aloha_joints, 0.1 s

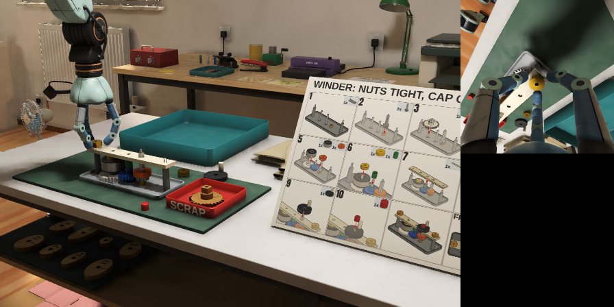R joints -11 34 99 -3 39 2, 490 102 97, 0 0 -100, 98 20 0, 36, tips 0 -26 147, 22 13 147, -22 13 147. Torso joints 276. Base. Camera -369 -826 460, 80 52 -31, 54 -84 -1
[-0.198, 0.602, 1.727, -0.044, 0.682, 0.030, 0.25, 0.000, -0.026, 0.147, 0.022, 0.013, 0.147, -0.022, 0.013, 0.147, 0.276, 0.000, 0.000, 0.000]

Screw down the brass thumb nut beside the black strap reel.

[-0.198, 0.601, 1.728, -0.046, 0.681, -0.493, 0.25, 0.000, -0.026, 0.147, 0.023, 0.013, 0.147, -0.022, 0.013, 0.147, 0.276, 0.000, 0.000, 0.000]
